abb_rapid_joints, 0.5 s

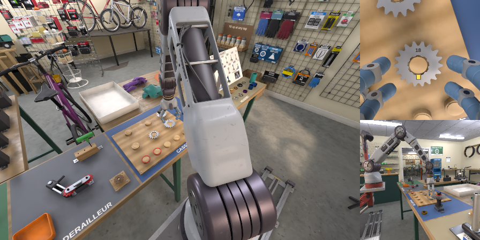R joints 29 44 102 -1 31 86, 727 -279 65, 4 -3 -100, -41 -91 1, 66, tips 19 -42 146, 18 39 147, -18 39 146, -18 -39 146. Torso joints 515. Base. Camera 212 132 631, 54 -52 -67, -70 -72 0
MoveAbsJ [28.7,44.3,102.4,-0.6,30.5,86.0], vmax, fine, tool0;
g_MoveTo 65.5;
Set_thumb [18.6,-42.1,146.3];
Set_index [18.4,39.5,146.6];
Set_middle [-18.4,39.2,146.5];
Set_ring [-18.4,-39.3,146.5];
Set_torso [514.6];
Set_base [0.0,0.0,0.0];

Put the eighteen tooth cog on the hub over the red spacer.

MoveAbsJ [28.7,46.4,99.8,-0.1,34.0,86.6], vmax, fine, tool0;
g_MoveTo 66.1;
Set_thumb [18.6,-41.0,146.3];
Set_index [18.4,40.5,146.5];
Set_middle [-18.4,41.1,146.7];
Set_ring [-18.4,-41.1,146.7];
